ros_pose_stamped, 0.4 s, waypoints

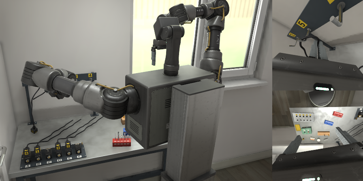R 285 -139 477, 0 0 -100, 0 100 0, 110. L 715 382 260, 88 37 -28, -5 -53 -85, 5. Base. Camera -702 637 806, 79 -49 -37, -52 -85 2
right_pose: {position: {x: 0.2850, y: -0.1386, z: 0.4769}, orientation: {x: 0.000, y: -1.000, z: -0.002, w: 0.000}}
right_gripper: {position: 0.1100}
left_pose: {position: {x: 0.7148, y: 0.3815, z: 0.2600}, orientation: {x: -0.754, y: 0.271, z: -0.441, w: 0.404}}
left_gripper: {position: 0.0052}
base: {forward: 0.0000, left: 0.0000, turn_left: 0.000}

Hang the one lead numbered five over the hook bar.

right_pose: {position: {x: 0.2847, y: -0.1379, z: 0.4771}, orientation: {x: 0.000, y: -1.000, z: -0.001, w: 0.000}}
left_pose: {position: {x: 0.7132, y: 0.3619, z: 0.2627}, orientation: {x: -0.807, y: 0.069, z: -0.543, w: 0.220}}
left_gripper: {position: 0.0222}
